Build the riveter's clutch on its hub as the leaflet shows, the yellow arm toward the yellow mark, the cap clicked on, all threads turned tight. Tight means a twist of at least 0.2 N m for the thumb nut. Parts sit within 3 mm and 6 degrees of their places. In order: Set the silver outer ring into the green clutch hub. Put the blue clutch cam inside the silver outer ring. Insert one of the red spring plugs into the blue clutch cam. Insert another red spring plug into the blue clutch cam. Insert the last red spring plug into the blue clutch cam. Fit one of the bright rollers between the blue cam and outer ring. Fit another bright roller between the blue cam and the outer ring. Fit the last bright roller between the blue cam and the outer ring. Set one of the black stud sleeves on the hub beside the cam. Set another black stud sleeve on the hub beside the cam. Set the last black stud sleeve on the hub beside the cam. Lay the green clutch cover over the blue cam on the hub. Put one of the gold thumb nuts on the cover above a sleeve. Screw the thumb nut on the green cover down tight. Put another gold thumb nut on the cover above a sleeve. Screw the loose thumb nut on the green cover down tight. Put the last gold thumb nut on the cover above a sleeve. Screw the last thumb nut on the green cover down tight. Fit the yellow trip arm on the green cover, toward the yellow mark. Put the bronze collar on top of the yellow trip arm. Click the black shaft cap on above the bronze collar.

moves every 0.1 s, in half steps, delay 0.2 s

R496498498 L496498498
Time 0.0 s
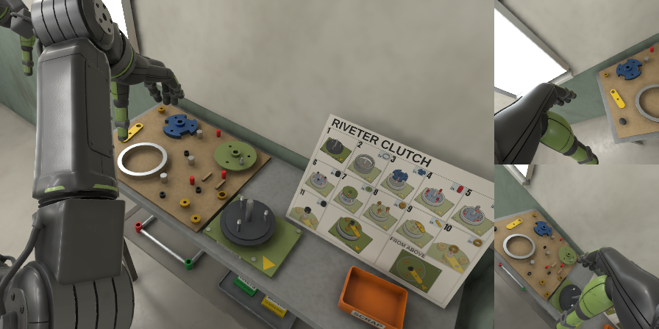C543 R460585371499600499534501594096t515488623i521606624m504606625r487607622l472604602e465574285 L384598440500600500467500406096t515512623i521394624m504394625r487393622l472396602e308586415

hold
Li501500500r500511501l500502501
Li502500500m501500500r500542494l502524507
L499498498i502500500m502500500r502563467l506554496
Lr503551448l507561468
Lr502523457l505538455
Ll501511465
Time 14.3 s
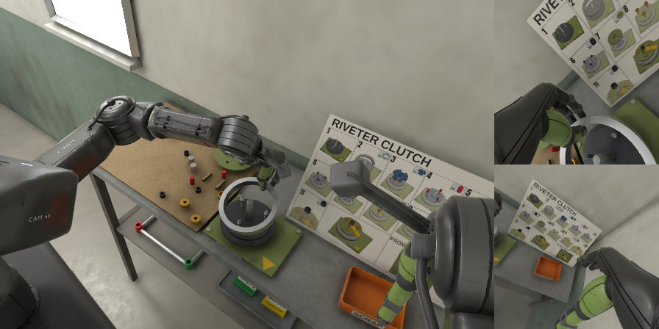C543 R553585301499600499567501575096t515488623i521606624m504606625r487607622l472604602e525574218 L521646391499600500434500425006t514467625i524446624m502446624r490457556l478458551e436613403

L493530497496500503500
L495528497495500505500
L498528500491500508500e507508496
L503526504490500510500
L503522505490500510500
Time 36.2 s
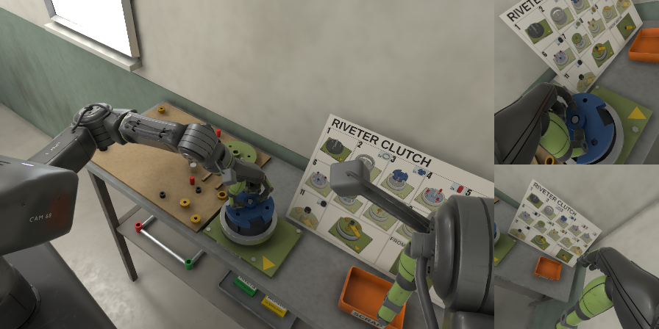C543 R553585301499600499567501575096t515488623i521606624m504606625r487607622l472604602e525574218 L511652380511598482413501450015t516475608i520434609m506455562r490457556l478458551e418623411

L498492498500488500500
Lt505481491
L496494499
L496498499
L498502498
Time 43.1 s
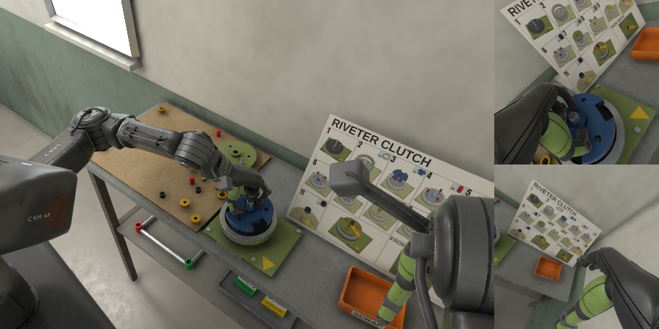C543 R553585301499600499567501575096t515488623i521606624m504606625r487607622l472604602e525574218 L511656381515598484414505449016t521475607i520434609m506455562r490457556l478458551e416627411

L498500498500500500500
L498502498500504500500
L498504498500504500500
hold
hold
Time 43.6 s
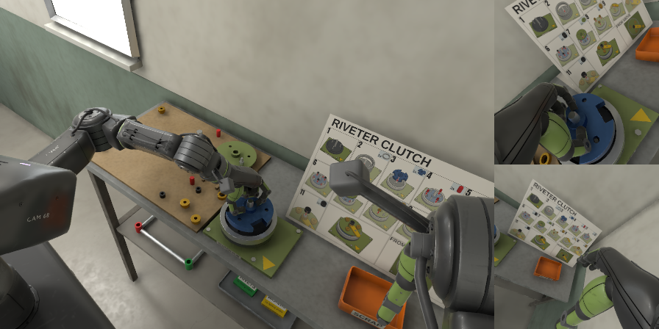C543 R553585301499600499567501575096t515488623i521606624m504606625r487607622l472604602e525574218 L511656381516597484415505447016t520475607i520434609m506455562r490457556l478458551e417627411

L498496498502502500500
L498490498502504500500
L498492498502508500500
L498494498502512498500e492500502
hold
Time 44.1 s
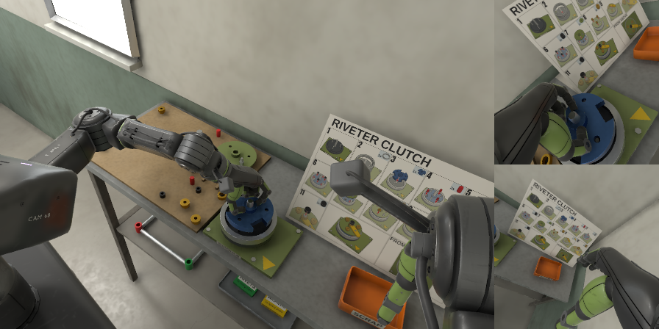C543 R553585301499600499567501575096t515488623i521606624m504606625r487607622l472604602e525574218 L511656381514598485413505451016t521475607i520434609m506455562r490457556l478458551e416627411

L498496498
L497496496500490498500t501481492i502519487
L497498496500480500500
L496498499502488500500e508496498
L496500501502500500500
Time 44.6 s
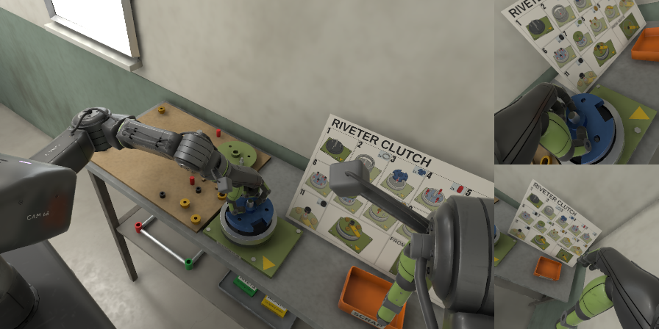C543 R553585300499600499567501575096t515488623i521606624m504606625r487607622l472604602e525574218 L511656380516598485416505447016t520475607i517434609m506455562r490457556l478458551e417627411

L496502501500504500500
L496502501500504498500
L496502501
L496502501500500500500
hold
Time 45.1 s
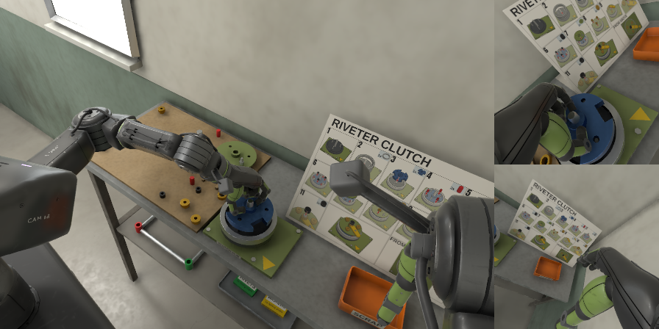C543 R553585300499600499567501575096t515488623i521606624m504606625r487607622l472604602e525574218 L511656381516598485414506449016t521475607i518434609m506455562r490457556l478458551e416627411

Lt501482493
hold
L498496498502502500500
L498492498502506500500
L498492498502510498500
L498494498502514498500
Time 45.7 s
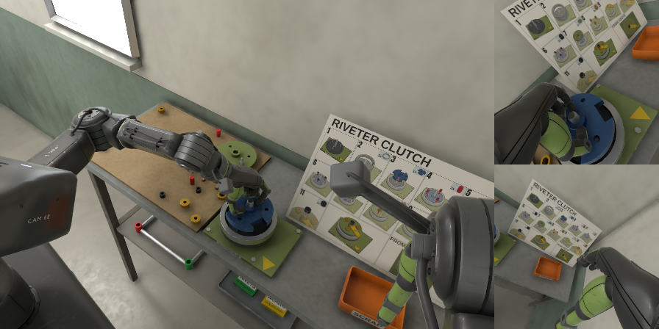C543 R553585301499600499567501575096t515488623i521606624m504606625r487607622l472604602e525574218 L511656381514598485413505451016t521475607i517434608m506455562r490457556l478458551e416626411

hold
L498494498500500498500
L496490499502488498500t499481492
L496492499502478498500e510492498
Le506492499
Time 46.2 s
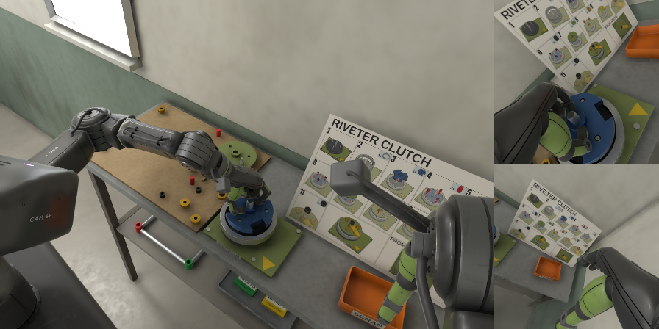C543 R553585301499600499567501575096t515488623i521606624m504606625r487607622l472604602e525574218 L511657381515598486413506451016t520475608i517434608m506455562r490457556l478458551e416627411

L496494499500500498500
L496496501500506500500
L498496500500506500500
L498492498502504498500
L496490499502502498500
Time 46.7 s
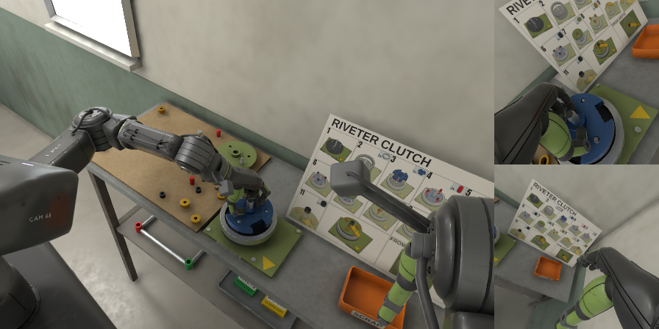C543 R553585301499600499567501575096t515488623i521606624m504606625r487607622l472604602e525574218 L512657380514598485413505451016t520475608i517434609m506455562r490457556l478458551e416627411

hold
hold
L496494499500500500500
L498498498
L498504498498500502500
L498508498
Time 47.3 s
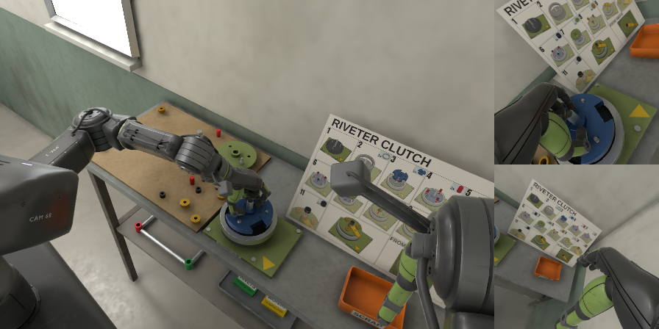C543 R553585301499600499567501575096t515488623i521606624m504606625r487607622l472604602e525574218 L512658380514598485413505451016t520475608i517434609m506455562r490457556l478458551e416627411

L498510498498502500500t500481491
L498512498
L498510498500500500500
L496506499
L498500498
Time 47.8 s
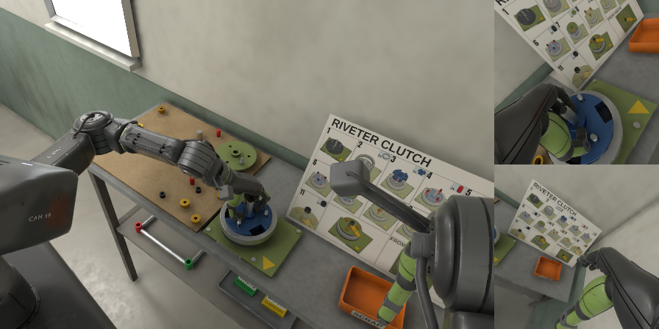C543 R553585301499600499567501575096t515488623i521606624m504606625r487607622l472604602e525574218 L512663380513598484413503452016t519475608i517434609m506455562r490457556l478458551e416630411

L498498498
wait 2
L498492500
hold
Lt499481491
hold
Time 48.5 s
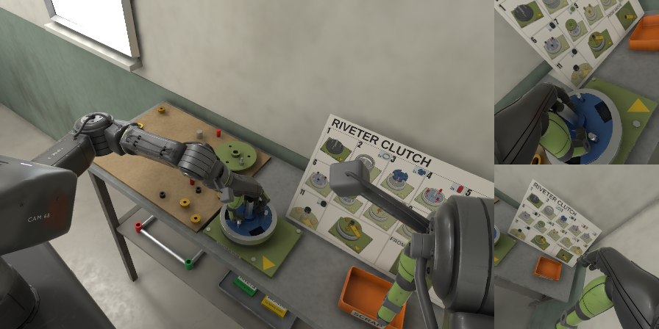C543 R553585301499600499567501575096t515488623i521606624m504606625r487607622l472604602e525574218 L512664380512598484413503452016t519475608i517434609m506455562r490457556l478458551e416630411

L496492501500500500500
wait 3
Lt499482492i504518489
L498500498t500491496i502510495
L498504498502500498500t500501500i499500500
Lt500502500i497498500
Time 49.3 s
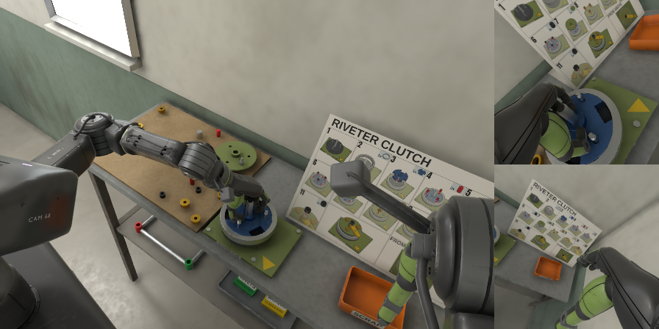C543 R553585301499600499567501575096t515488623i521606624m504606625r487607622l472604602e525574218 L512664380512598484413503451016t519475608i521434609m506455562r490457556l478458551e416630411

Lt500505501i499495500
Lt499508500i498490499m500501503r500502502l500501501
L496500499t497508500m500501505r500501504l501503503
L496488499t497506499i499496499m500501510r500502507l501502505
L498470500t496503499m500500510l500501503
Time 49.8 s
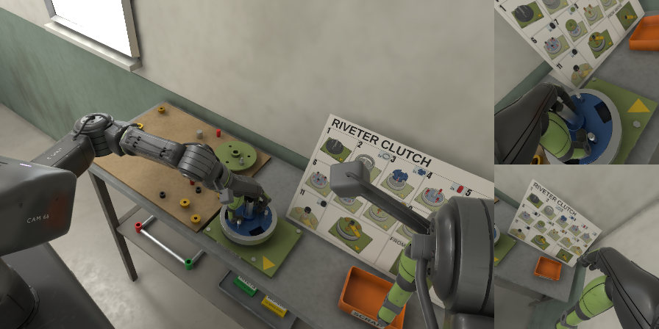C543 R553585300499600499567501575096t515488623i521606624m504606625r487607622l472604602e525574218 L512664380513598484413504451025t518481608i517426608m506456564r490458557l478459552e416631411

L498448500t499498499m500499508l500500502
L498432498t501497499m500499507r500500502l500500502
L498426498m500500505r500500502
L498432500m500500502r500500502l501500502
L498448500t500499500m500501497l501500502
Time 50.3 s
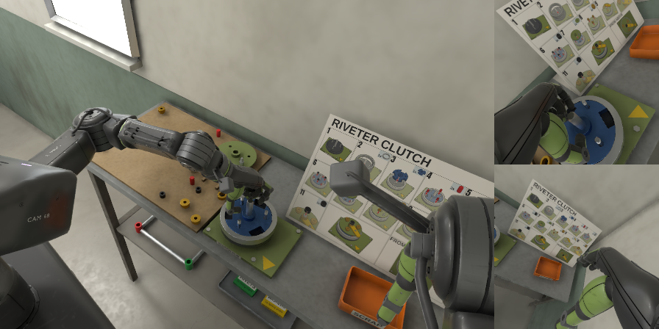C543 R553585301499600499567501575096t515488623i521606624m504606625r487607622l472604602e525574218 L512652380513598484413504452028t516483607i516424607m506456577r490459564l478461557e418624411

L498466498m500501496r500501501
L498484500r500501501
Ll500500501
L496498501
hold
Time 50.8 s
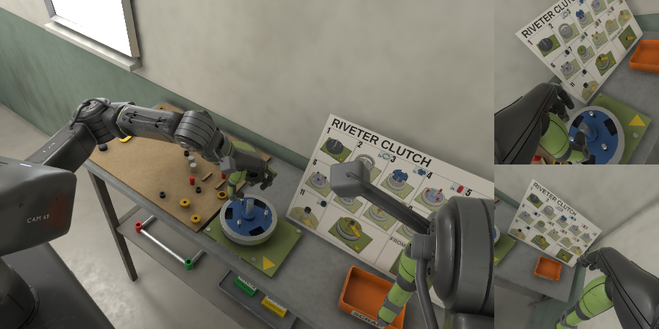C543 R553585300499600499567501575096t515488623i521606624m504606625r487607622l472604602e525574218 L512642380513598484413504452026t516482606i516424607m506457575r490460566l479461559e419620410

hold
Lt501502504i499497506
Lt502509512i498488514
Lt502519517i498477516
Lt497525512i500476509
Lt498520505
Lt498511499i501494499
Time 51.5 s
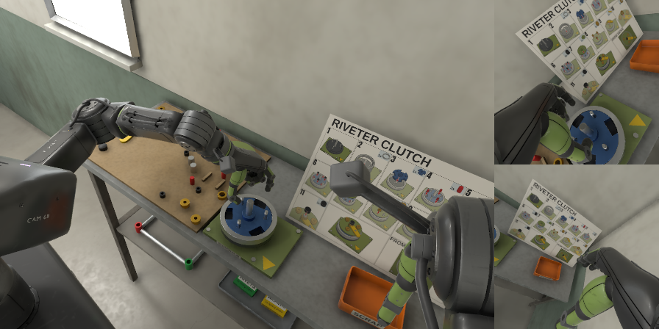C543 R553585300499600499567501575096t515488623i521606624m504606625r487607622l472604602e525574218 L512642380513598484413504452057t517500624i514400625m506457575r490460566l479461560e419620410

Lt500505499
hold
L496498503t499491501i500506502
L494502509502506502500t499486502i500511502e492492502
L490506519504512501500t500486501i500512501e481500506
L484510530507518503500i500511500
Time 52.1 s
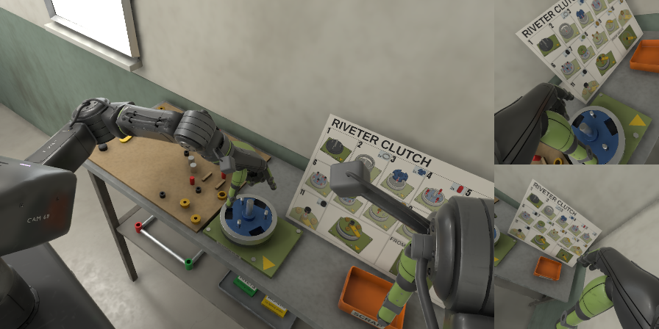C543 R553585300499600499567501575096t515488623i521606624m504606625r487607622l472604602e525574218 L511643381512598485412503453062t514505624i515400626m506457575r490460566l479461560e418619411

L480516541509522504500i500510499
L477522548511528504500t500497498i500512500
L475522554513530503500t500490499i500512500
L473522555513530505500t500488500i500512500
L475522554513532505500t500488500i500512500
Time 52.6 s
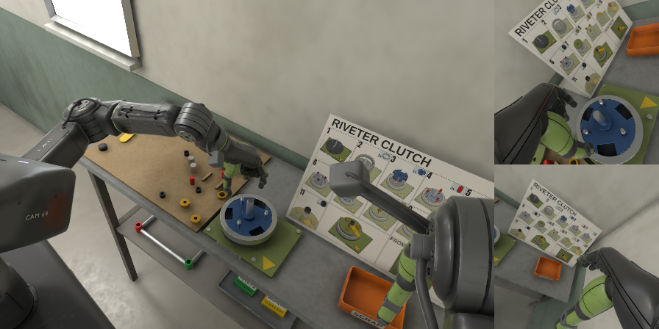C543 R553585301499600499567501575096t515488623i521606624m504606625r487607622l472604602e525574218 L506648393506600492403503475039t515493624i515419625m506457575r490460566l479461560e410623413

L475524554515532503500t500490500i500511500
L473522555515532501500t500491500i500505500
L472522553514532499500t500491500i500504500
L472524553514530499500t501495499i501509498m500499499r500500499l500500499
L472524553514530499500t500498500i500502500m500499500r500499500l501500500
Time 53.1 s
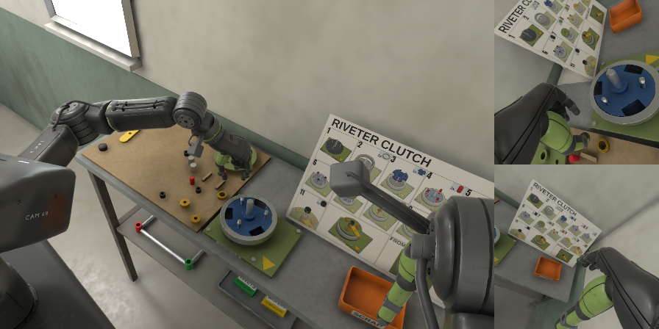C543 R553585301499600499567501575096t515488623i521606624m504606625r487607622l472604602e525574218 L499655408502600504400502505017t515476624i515432625m506457575r490460566l479461560e402626413

L474522550514530499500t501494499i501506499m500500499
L477518546512526500500t501486496i502512496m500500497r500500498l500499498
L483514534510520500500t500498500i500501500m500501500r500501500l499500500
L488508521506512501500t499504502i499493502m500500501r500500501l500500501
L494504509504506499500
